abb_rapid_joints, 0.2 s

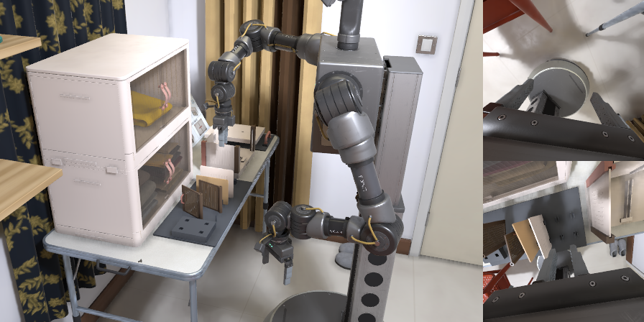R joints 95 35 -117 109 -66 -4 -11, 480 -262 215, 0 0 -100, -13 -99 0, 26. L joints -29 9 -17 118 2 -87 58, 209 210 -10, 0 -1 -100, 65 -76 1, 110. Torso joints 800. Base. Camera 122 1481 1006, 14 -89 -44, -99 -17 2
T_ROB_R: MoveAbsJ [94.5,35.4,-116.7,108.6,-66.0,-4.0,-10.9], vmax, fine, tool0;
T_ROB_R: g_MoveTo 26.1;
T_ROB_L: MoveAbsJ [-28.6,9.0,-16.7,117.5,1.5,-87.4,58.2], vmax, fine, tool0;
T_ROB_L: g_MoveTo 110.0;
Set_torso [800.3];
Set_base [0.0,0.0,0.0];

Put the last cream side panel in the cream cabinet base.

T_ROB_R: MoveAbsJ [92.3,29.0,-115.2,105.3,-66.2,-4.2,-7.4], vmax, fine, tool0;
Set_base [-0.1,0.0,0.0];
